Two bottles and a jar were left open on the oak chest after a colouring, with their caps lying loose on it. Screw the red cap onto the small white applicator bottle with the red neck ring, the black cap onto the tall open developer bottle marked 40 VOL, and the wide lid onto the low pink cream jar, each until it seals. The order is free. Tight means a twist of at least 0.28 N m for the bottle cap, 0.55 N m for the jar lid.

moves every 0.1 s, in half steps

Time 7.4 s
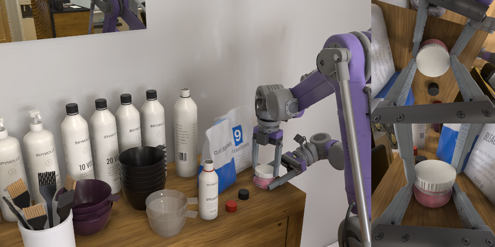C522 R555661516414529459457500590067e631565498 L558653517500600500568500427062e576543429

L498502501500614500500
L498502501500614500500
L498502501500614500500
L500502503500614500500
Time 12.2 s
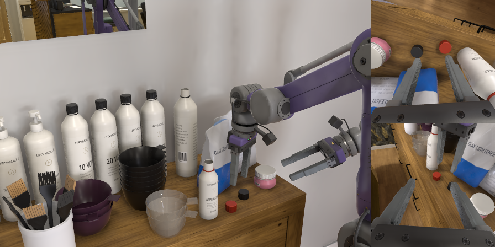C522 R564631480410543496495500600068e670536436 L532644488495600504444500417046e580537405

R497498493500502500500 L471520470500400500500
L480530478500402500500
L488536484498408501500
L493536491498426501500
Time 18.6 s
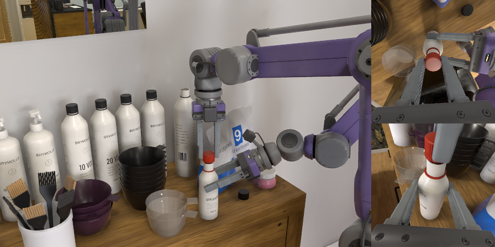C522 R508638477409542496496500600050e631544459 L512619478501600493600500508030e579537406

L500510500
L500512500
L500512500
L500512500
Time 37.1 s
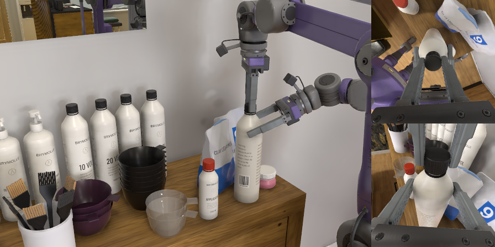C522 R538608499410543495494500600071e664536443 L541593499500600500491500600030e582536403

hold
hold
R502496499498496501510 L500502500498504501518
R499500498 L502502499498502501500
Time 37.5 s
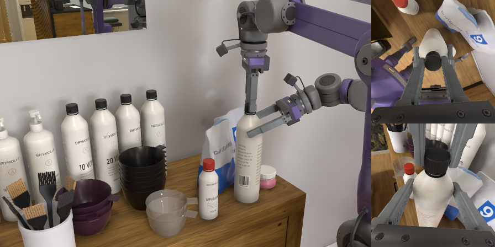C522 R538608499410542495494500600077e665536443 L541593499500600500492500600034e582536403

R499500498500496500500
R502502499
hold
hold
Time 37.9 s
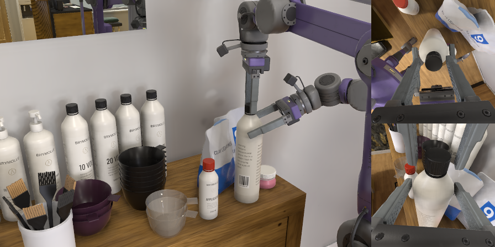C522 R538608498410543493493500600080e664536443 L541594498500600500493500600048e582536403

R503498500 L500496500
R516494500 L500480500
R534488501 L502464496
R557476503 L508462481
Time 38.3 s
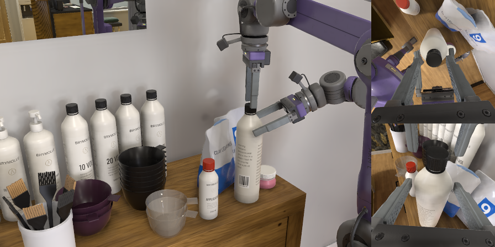C522 R543606499410543493492500600080e666536441 L541589498500600500493500600048e581536403

R572468504 L515468465
R578464504 L523476446
R574466503 L527484435
R558472502 L523490443
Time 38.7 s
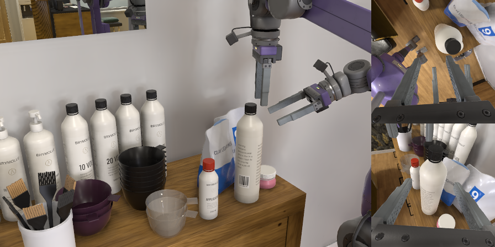C522 R559599500410543493493500600080e674538428 L546584486500600500493500600048e585536394

R540480502 L517494461
R518492503 L508498481
R504498502
L500500500
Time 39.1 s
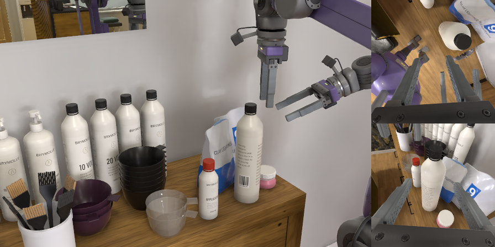C522 R562597500410543493492500600080e675539423 L548584483500600500493500600048e588536388

hold
hold
hold
hold
hold
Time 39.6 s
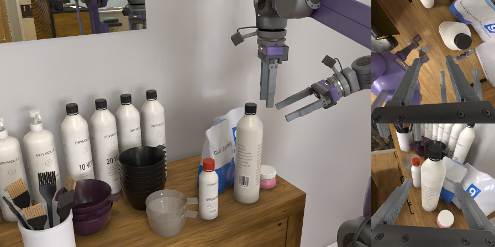C522 R562597500410543493492500600080e675539423 L548583482500600500493500600048e588536388

hold
hold
hold
hold
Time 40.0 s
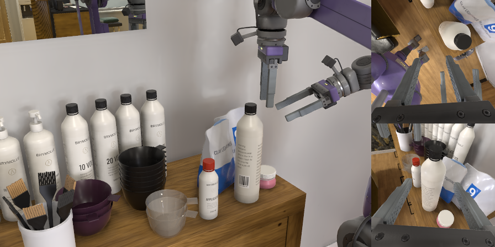C522 R562597500410543493492500600080e675539423 L548583482500600500493500600048e588536388

done
